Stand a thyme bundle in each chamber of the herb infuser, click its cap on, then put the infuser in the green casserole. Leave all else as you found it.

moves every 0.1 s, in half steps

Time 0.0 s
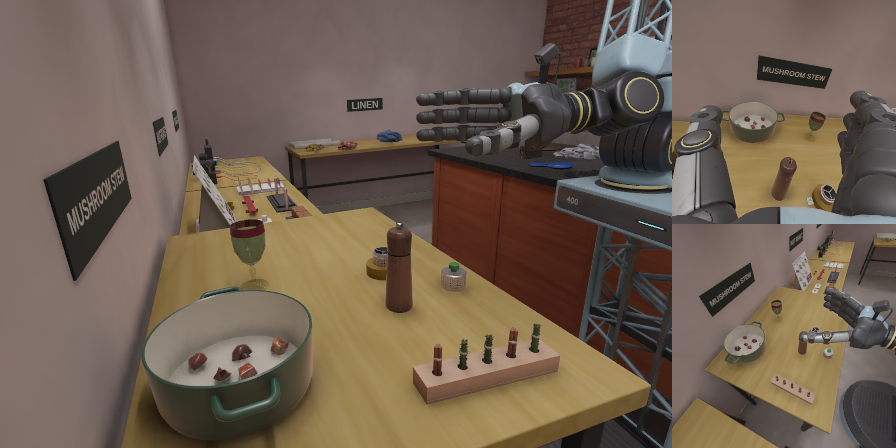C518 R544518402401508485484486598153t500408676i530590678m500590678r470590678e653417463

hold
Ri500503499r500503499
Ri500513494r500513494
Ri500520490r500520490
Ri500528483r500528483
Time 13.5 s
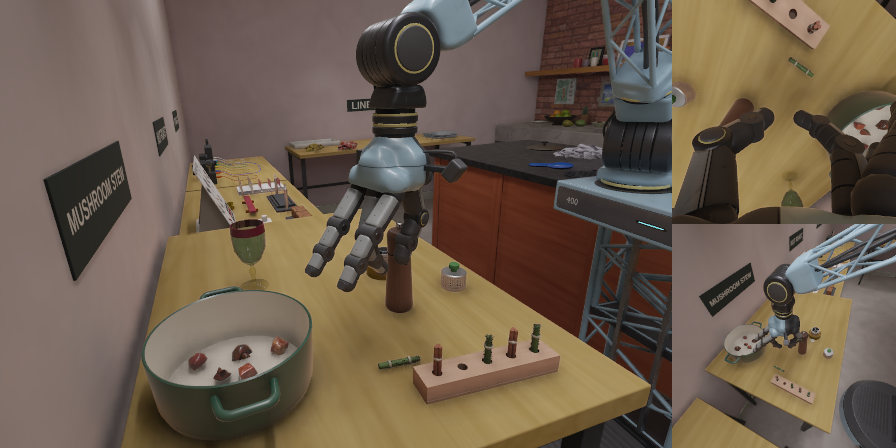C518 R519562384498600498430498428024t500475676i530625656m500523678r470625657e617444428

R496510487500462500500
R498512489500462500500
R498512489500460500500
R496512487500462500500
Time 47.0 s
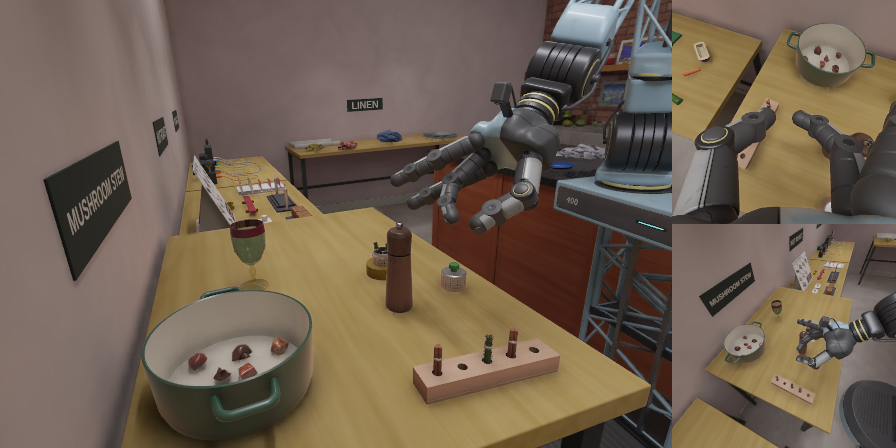C518 R546546377439564454439500579021t500477676i530625657m500521678r470625657e657419452

R522574426500488500500e489536393
R514586444500490500500e489544385
R510590464499492501500e491550384
R505586479499492501500e493554392
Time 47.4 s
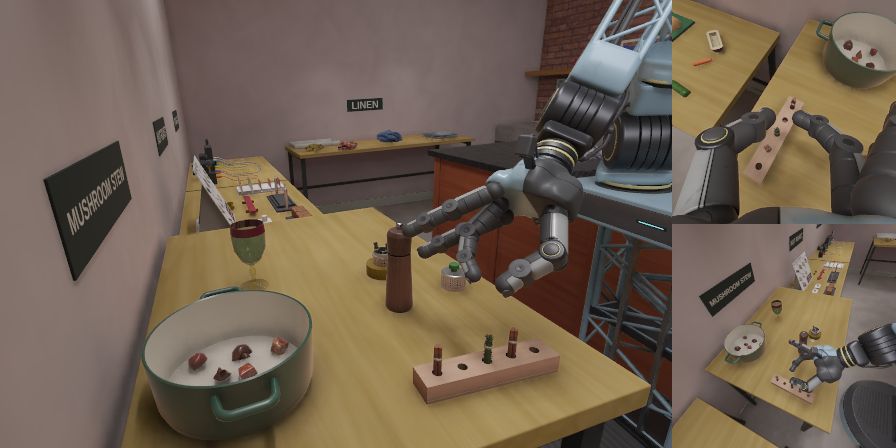C518 R549563364443564449434500575021t500477676i530625657m500521678r470625657e655427429

R503572492e492548418
R503548497500496500500e491532449
R500526500
R499510501
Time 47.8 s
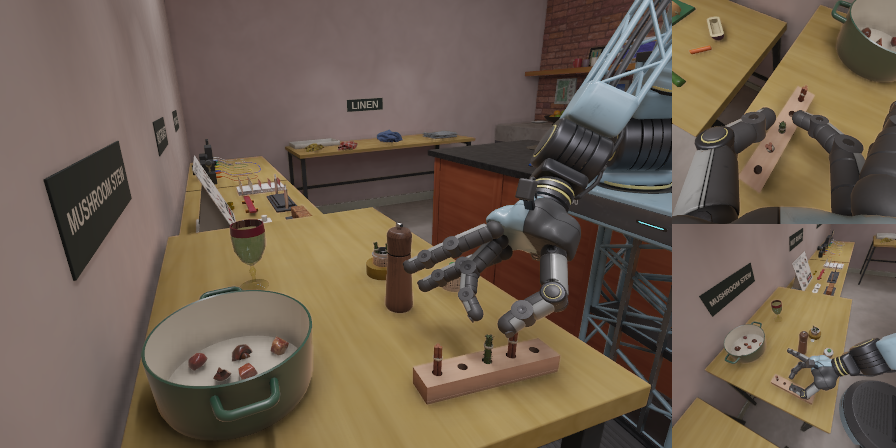C518 R550573363444564447431500573021t500477676i530625657m500521678r470625657e653435417

R500504500
hold
hold
R501504501
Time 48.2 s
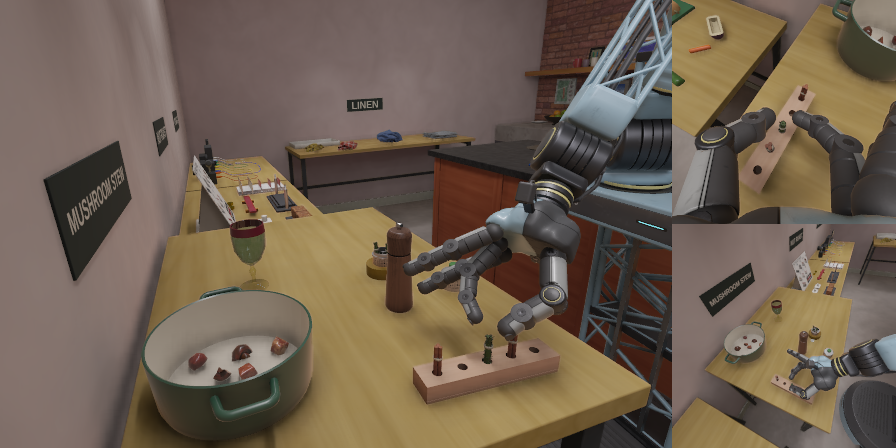C518 R550575363444564447431500573021t500477676i530625657m500521678r470625657e653435417

R501512501
R503526500
R501534499
R500532500
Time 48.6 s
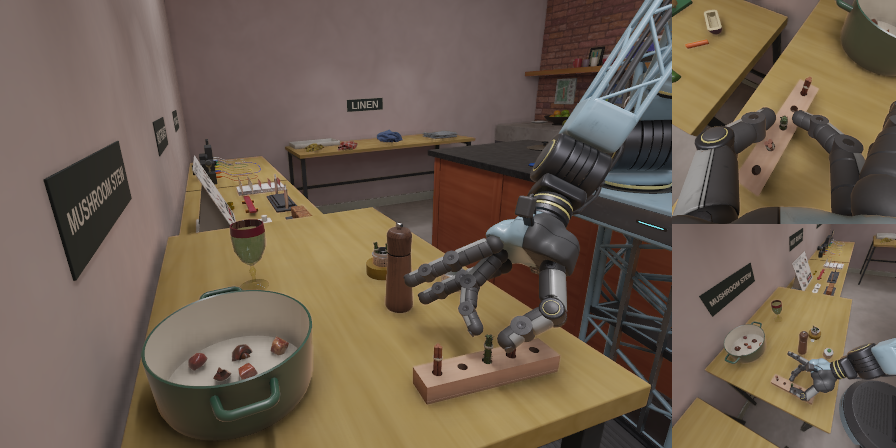C518 R550580363444564447431500573021t500477676i530625657m500521678r470625657e652438412

R500520500
R500510503
hold
hold
Rt500502500m500499500
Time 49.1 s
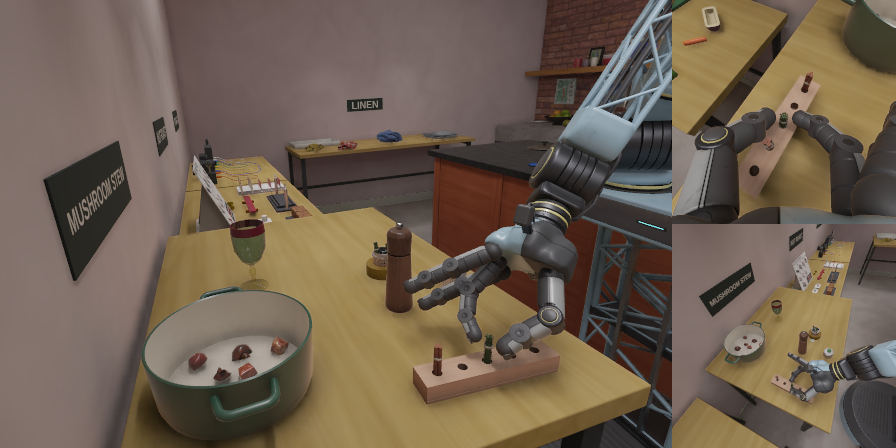C518 R550582363444564447431500573021t500477676i530625657m500521678r470625657e651440410

Rt500506500m500496500
hold
Rt500506500m500496500
Rt500506500m500496500
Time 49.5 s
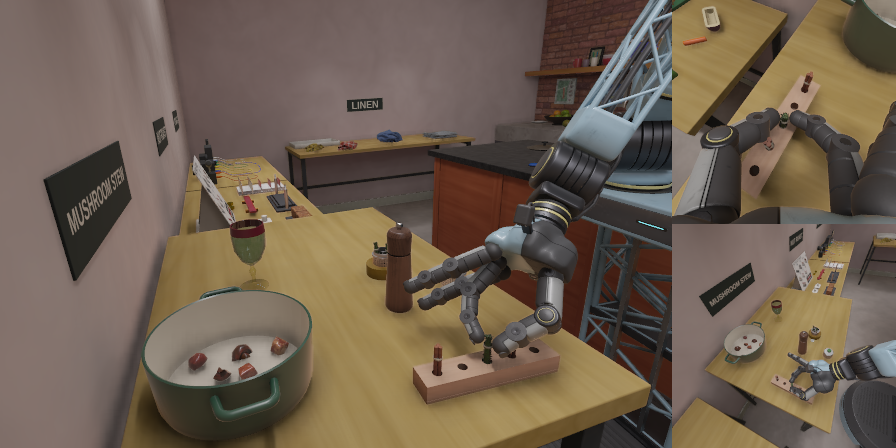C518 R550582363444564448431500573012t500483676i530625657m500517678r470625657e651440410

Rt500505500m500496500
Rt500501500m500499500
Rt500503498i500498502m500494497r500497503
R500498500t500504498i500493506m500492497r500493506
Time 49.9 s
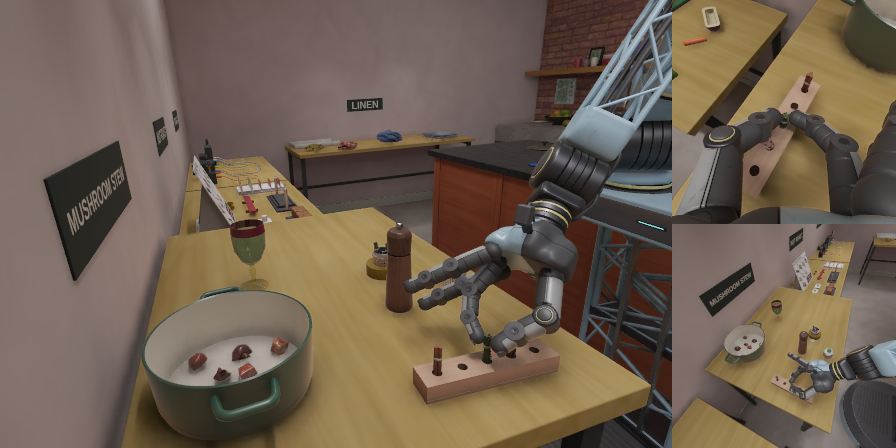C518 R550582363444564447431500573009t500485676i530625657m500516678r470624657e651440410

R500490500t500506498i500492506m500491497
R500476500i500492507r500492506
R501454501i500492506r500492506
R500434503i500492506r500492506
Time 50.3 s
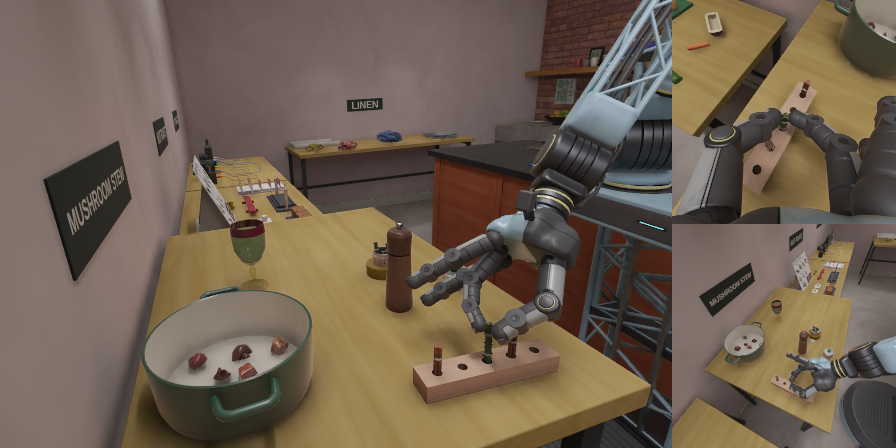C518 R550575363444564447431500573007t500486676i530614666m500516678r470614666e652437414

R497414511500496500500i500493505r500492505
R492402521500492500500i500494504r500492505
R487402539500490500500
R482408554499490499500r500493504
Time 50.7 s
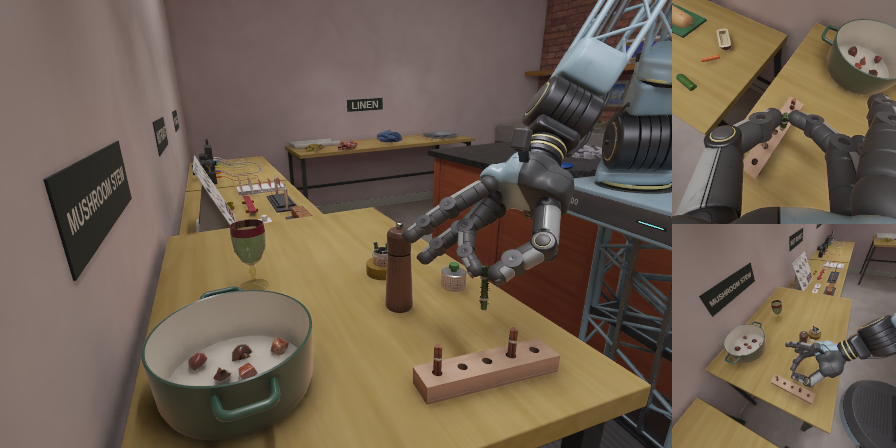C518 R549559367446564445428500570007t500486676i530607670m500516678r470606671e655425434

R480424567499488499500
R477438575500488500500
R477452584501486499500i500498501r500498501
R472460594501484499500
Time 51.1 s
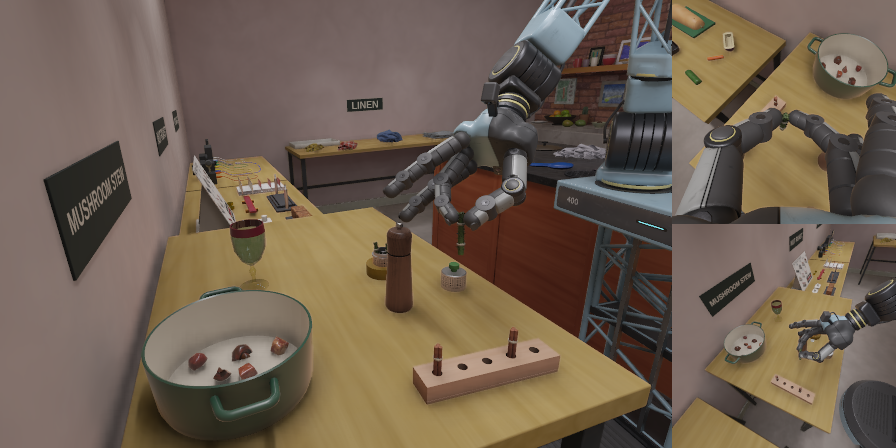C518 R544544384452564440422500562007t500486676i530606671m500516678r470601674e654419455

R469470602500484500500
R469478605500484500500i500498501
R469486602501484499500
R467490606501484499500
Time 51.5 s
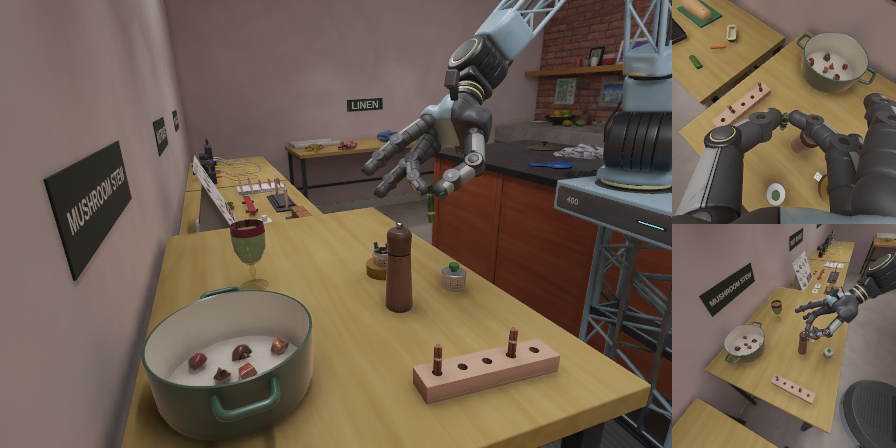C518 R538539405459564435415500553007t500486676i530604672m500516678r470601674e652417463

R467498606500484500500i500498501
R467502606500484500500
R467510603501484499500
R467518603500484497500
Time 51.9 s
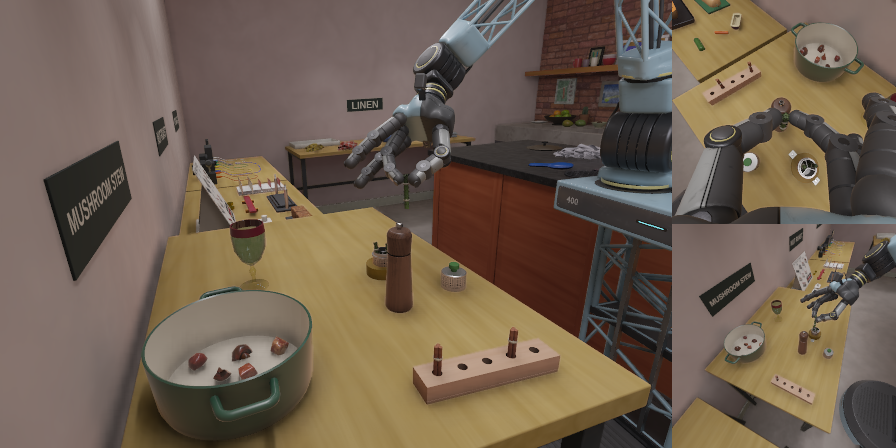C518 R532539424466564431410500544007t500486676i530602673m500516678r470601674e643419464

R469534599499484499500e419530485
R470548595500486500500e409538486
R475566580500488500500e403544489
R479578566500488500500e400550491
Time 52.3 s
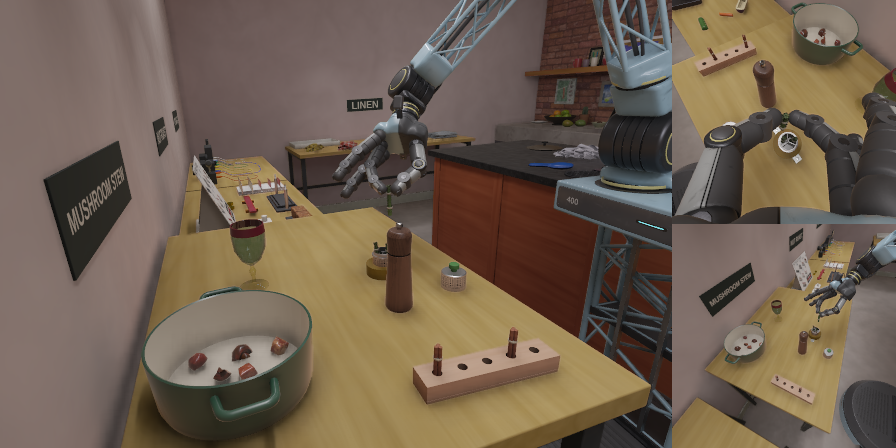C518 R526549443473564428406500535007t500486676i530602673m500516678r470601674e625427462

R485586546500490500500
R490580528500492500500
R497562514
R498540504
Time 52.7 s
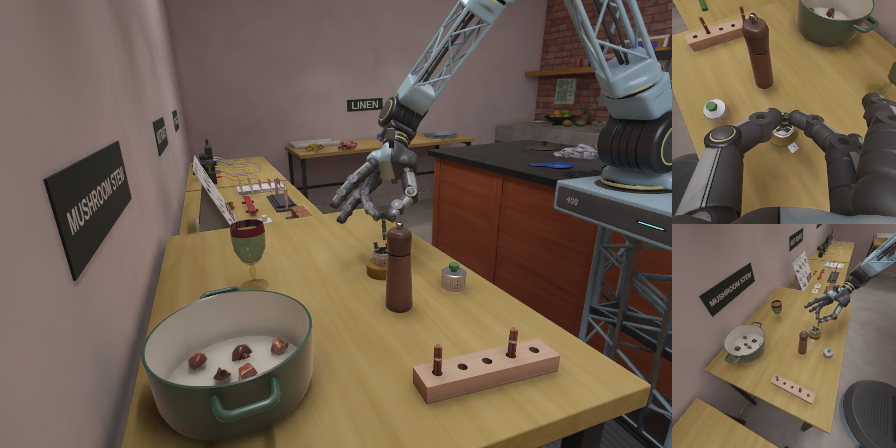C518 R524566451478564426404500529007t500486676i530602673m500516678r470601674e609436461

R500520500
hold
hold
R500500500
hold
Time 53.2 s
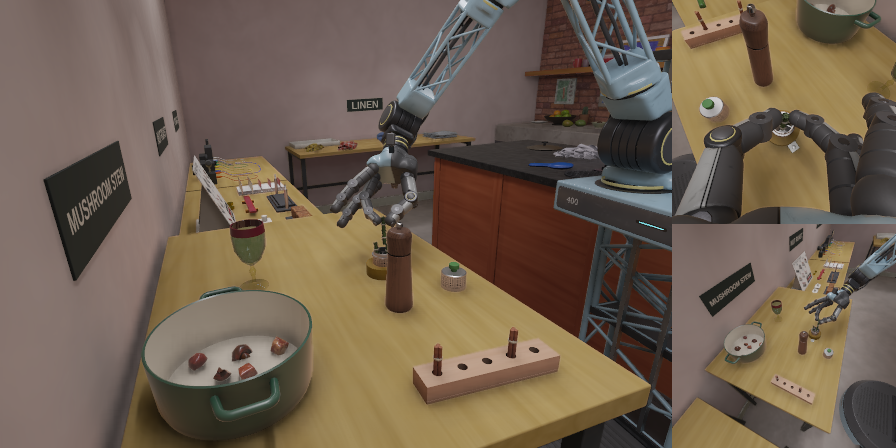C518 R524567450478564426404500529007t500486676i530602673m500516678r470601674e607438461

R499504499500498500500
R497510497
R499522499
R500534500
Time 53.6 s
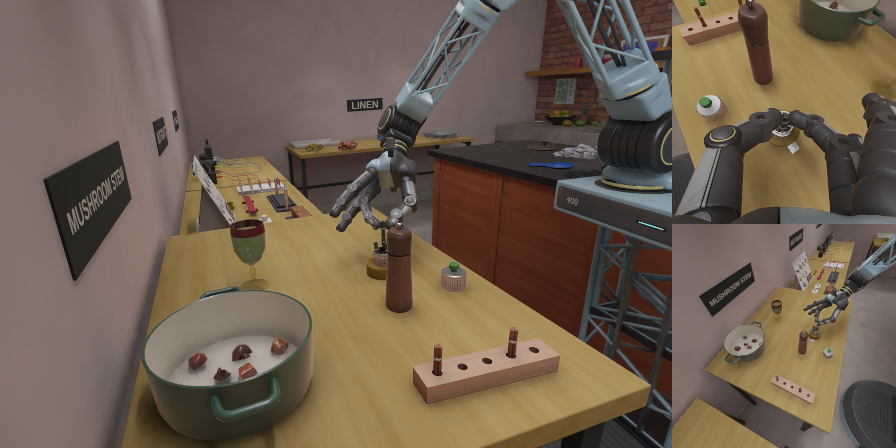C518 R524569450478564426404500528007t500486676i530602673m500516678r470601674e605439461

R501542501e471524489
R501546501
R501540501
R501526501
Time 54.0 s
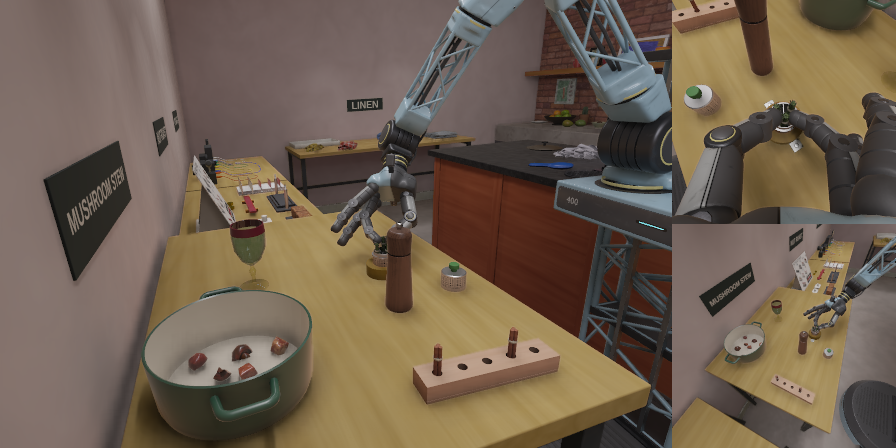C518 R524578450478564426404500528007t500486676i530602673m500516678r470601674e599444460

R501512501
hold
R500502500
hold
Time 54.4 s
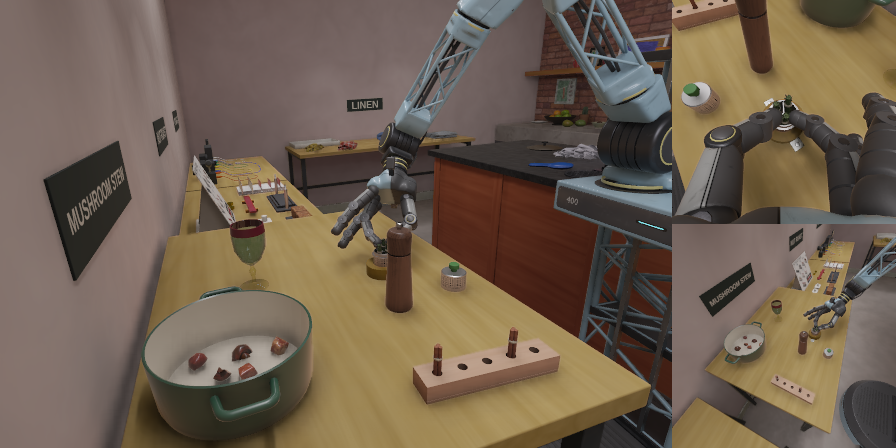C518 R524580450478564426404500529007t500486676i530602673m500516678r470601674e598445460

hold
R500500500
hold
Rt500502499m500494498r500501499
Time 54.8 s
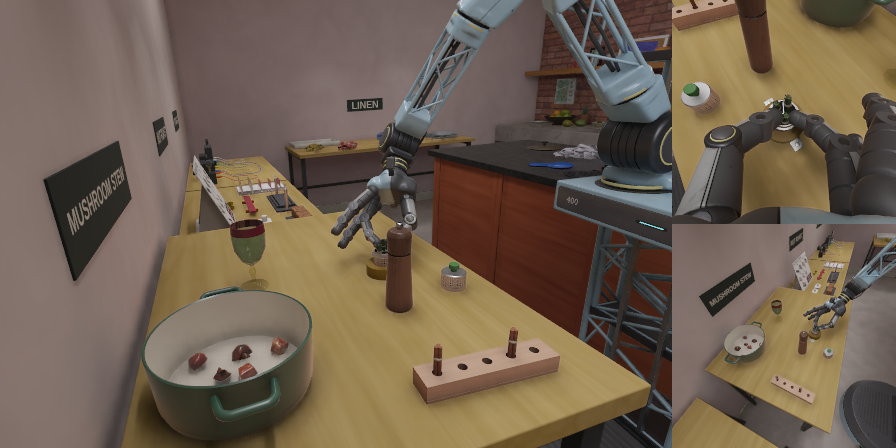C518 R524580450478564426404500529007t500486676i530602673m500516678r470600674e598445460

Rm500497499
Rt500501500m500499500r500501500
Rt500499500m500501500r500500501
Rr500499501
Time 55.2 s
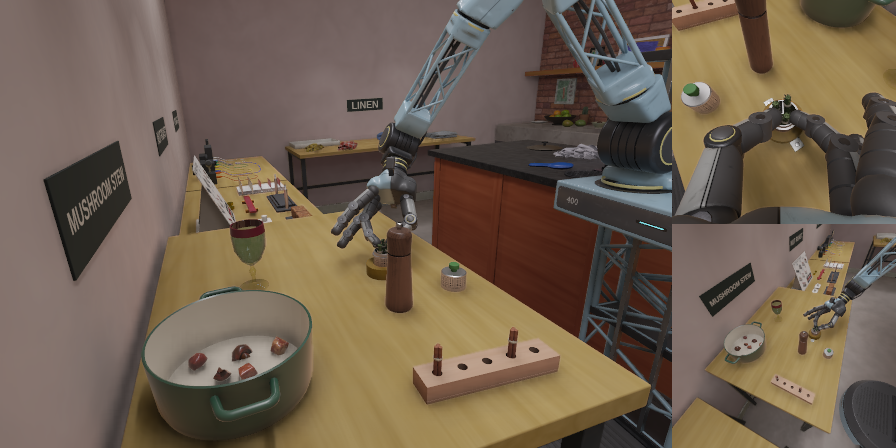C518 R524580450478564426404500529009t500485676i530602673m500517679r470602673e598445460

Rm500501500
Rt500498500
Rt500496500m500503499
Rt500495500
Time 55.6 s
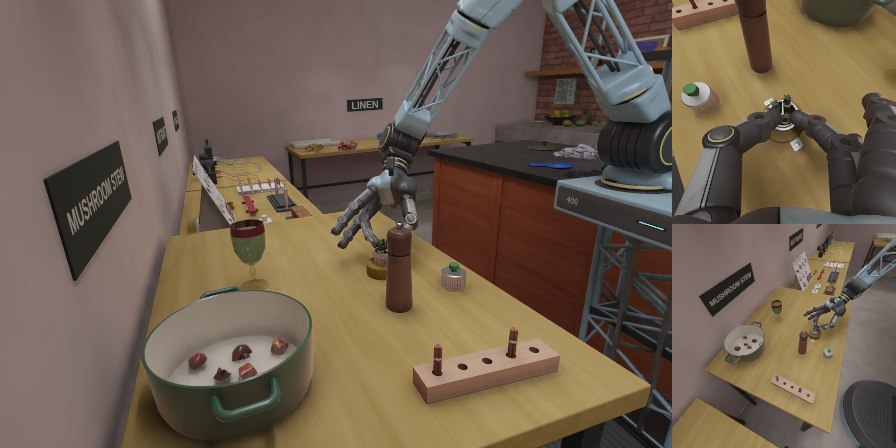C518 R524580450478564426404500529011t500484676i530602673m500519678r470600674e598445460

Rt500495500m500503499
Rm500503500
R500496500t500495501
R500484500m500500501
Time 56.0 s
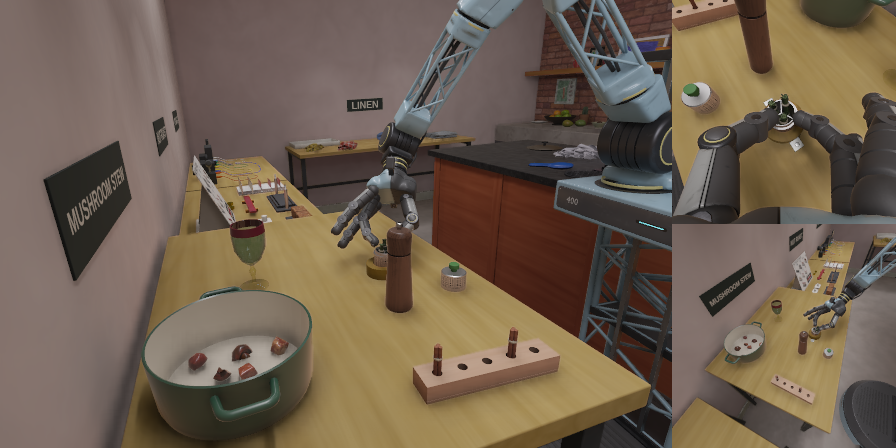C518 R524579450478564426404500529018t500480676i530602673m500521678r470600674e598445460

R507470496501504499500m500498501
R520456487504510499500t500499500i500511493m500497500r500512493
R536458475504520499500t500495500i500516490m500502500r500516490
R551474464507528499500t500492500i500516489m500507500r500519487
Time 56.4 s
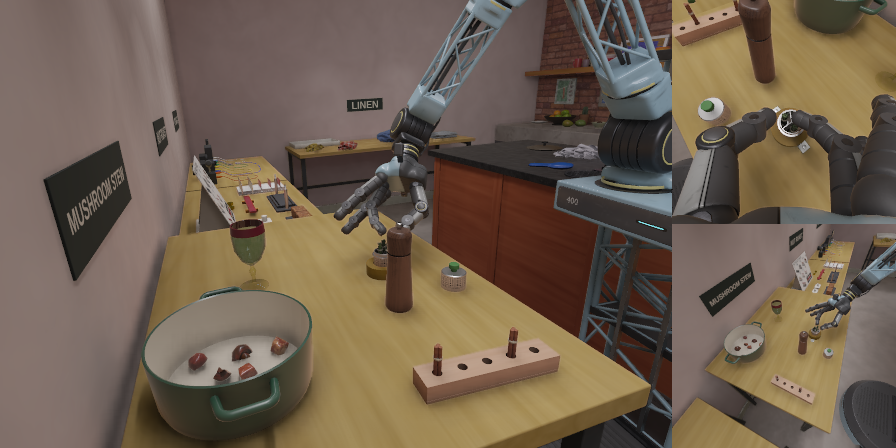C518 R529572447472566430407500538021t500477676i530614666m500521678r470612667e609437459

R560496459507534496500t500493500i500512490m500507500e591448481
R561506457509536495500i500505496r500509493
R563514456509538495500
R569516453509538495500i500505496r500503497
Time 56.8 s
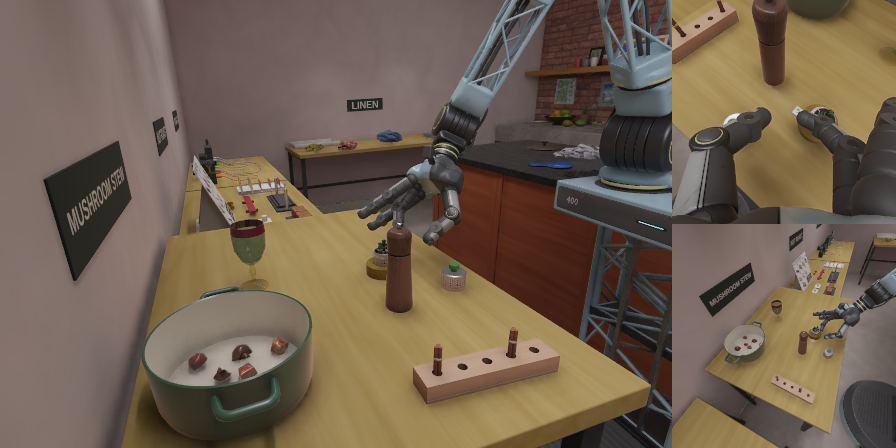C518 R541574439457571444421500561032t500471676i530620661m500527678r470622660e627427456

R573520452506530495500i500505496r500503497
R571520454504516496500i500504496
R558518460501506499500r500504496
R541512471i500503497
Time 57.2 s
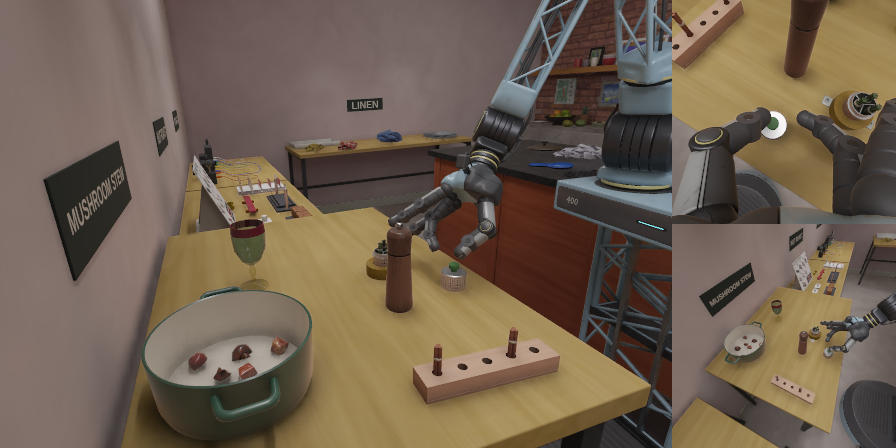C518 R555577430453573451428500569032t500471676i530621660m500527678r470622660e638423454

R523508484i500505496
R509502495r500503497
Ri500503497
hold
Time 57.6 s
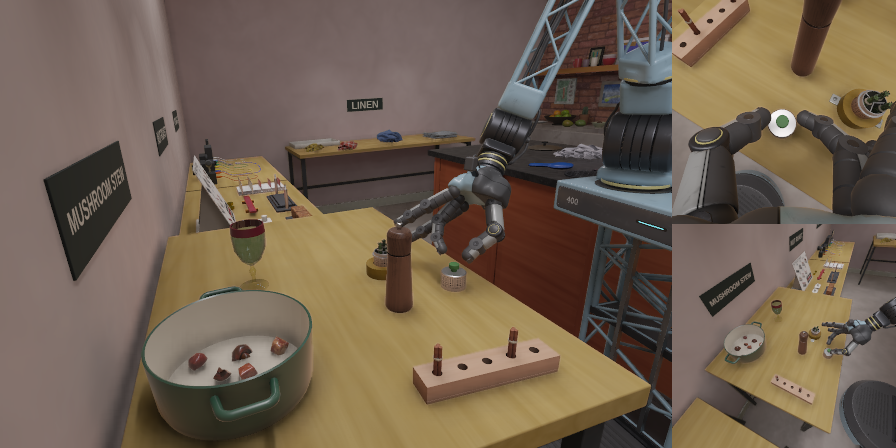C518 R557578429453573451428500569032t500471676i530625657m500527678r470621660e639423453

Rr500503497
hold
R500500500
R500502500r500503497
R501508499
R501518499r500503497
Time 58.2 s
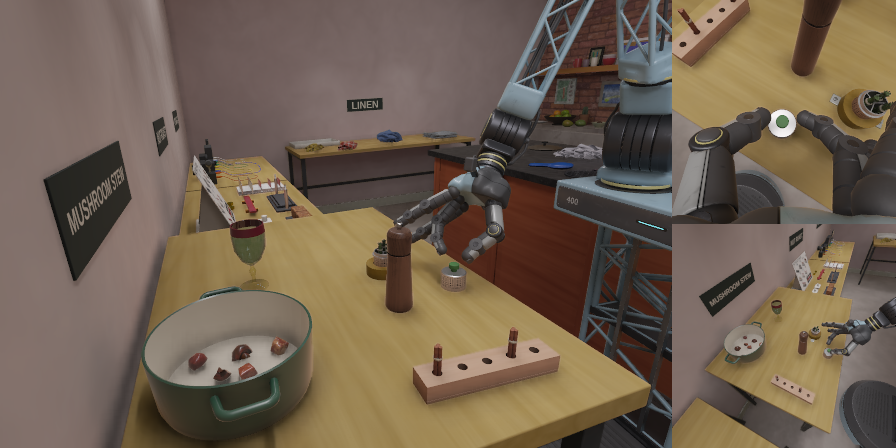C518 R557578429453573450428500569032t500471676i530625657m500527678r470619662e638423453

R501528499r500503497
R500530500r500506494
R501524501
R501514501
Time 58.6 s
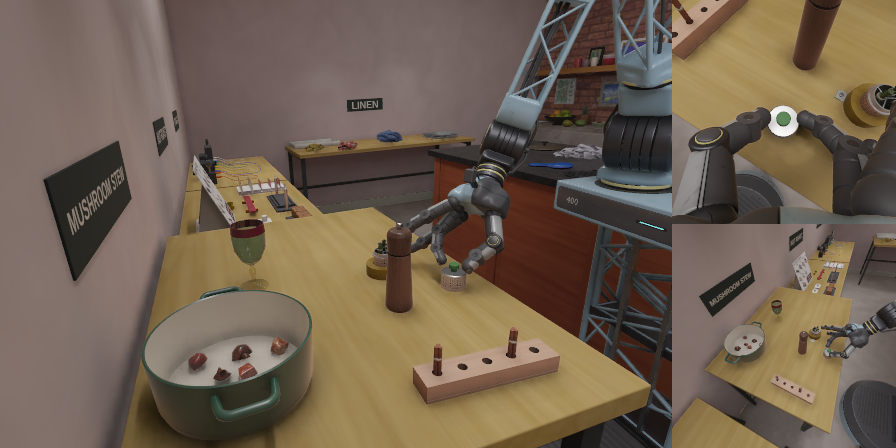C518 R557584429453573450428500569032t500471676i530625657m500527678r470618663e633427448

hold
hold
Rt500502500m500498500
Rt500505500m500495500
Rm500495500
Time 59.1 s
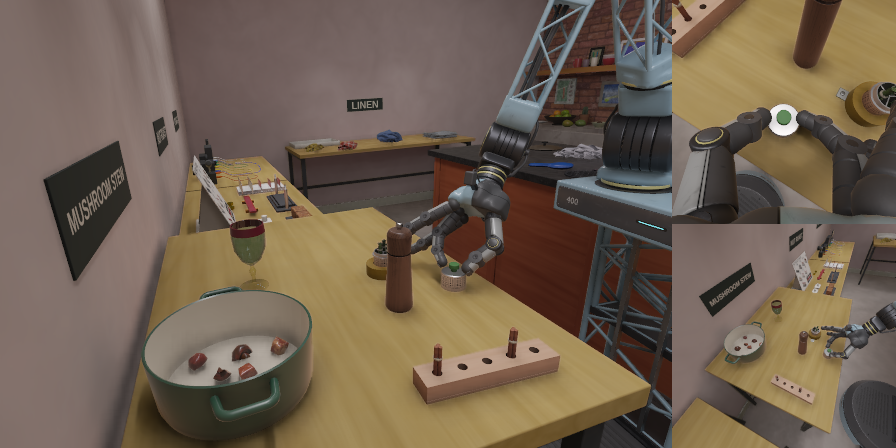C518 R557585429453573450428500569031t500472676i530625657m500526678r470619662e632427447

Rt500505500m500495500
R500500500t500505500m500495500
Rt500505500m500499500
Rt500507497i500497502m500489496r500505496
Rt500515494i500493506m500476490r500501499
